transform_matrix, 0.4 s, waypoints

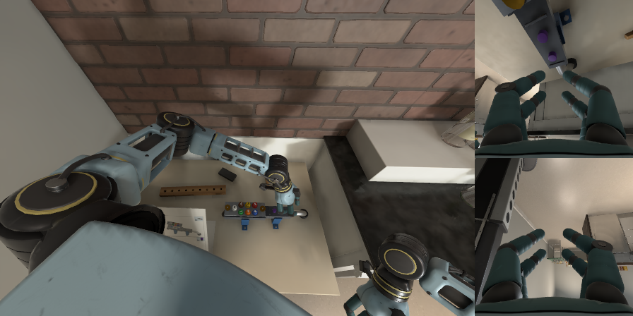R 191 -268 1063, -61 -20 -76, 31 -95 0, 26, tips 18 -21 131, 19 21 131, -19 20 131, -19 -21 131. L 424 -19 998, 5 -42 -90, 99 10 0, 25, tips 19 21 131, 19 -20 131, -19 -20 131, -19 21 131. Base. Camera 118 36 1616, 52 31 -80, 50 -86 0
right matrix: 0.727 0.306 -0.614 0.191 0.233 -0.952 -0.199 -0.268 -0.646 0.002 -0.763 1.063; gripper: 0.026; thumb: 0.018 -0.021 0.131; index: 0.019 0.021 0.131; middle: -0.019 0.020 0.131; ring: -0.019 -0.021 0.131
left matrix: -0.092 0.995 0.047 0.424 0.900 0.103 -0.423 -0.019 -0.426 0.004 -0.905 0.998; gripper: 0.025; thumb: 0.019 0.021 0.131; index: 0.019 -0.020 0.131; middle: -0.019 -0.020 0.131; ring: -0.019 0.021 0.131
base: 0.000 0.000 0.000

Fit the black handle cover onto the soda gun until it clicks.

right index: 0.019 0.022 0.131
left matrix: -0.094 0.995 0.042 0.427 0.904 0.103 -0.416 -0.006 -0.418 -0.002 -0.909 0.998; gripper: 0.041; thumb: 0.019 0.032 0.131; index: 0.019 -0.032 0.131; middle: -0.019 -0.032 0.131; ring: -0.019 0.032 0.131
